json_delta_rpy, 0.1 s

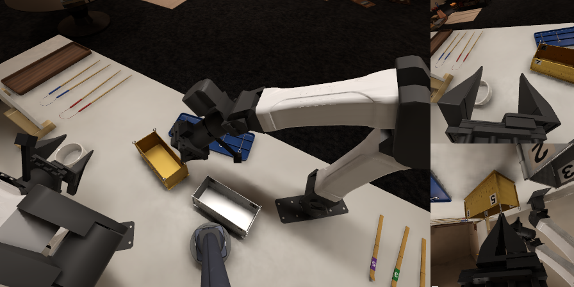R 211 40 901, 2 75 -66, -100 4 1, 2. L 264 312 950, 84 -34 -43, -51 -78 -37, 75. Camera -75 -1 1394, 55 -8 -83, -15 -99 0

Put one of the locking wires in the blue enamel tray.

{"right": {"position": {"x": 0.0, "y": 0.1, "z": 10.7}, "rotation": {"roll": -0.1, "pitch": 0.1, "yaw": 0.0}, "grip": 0.01}}
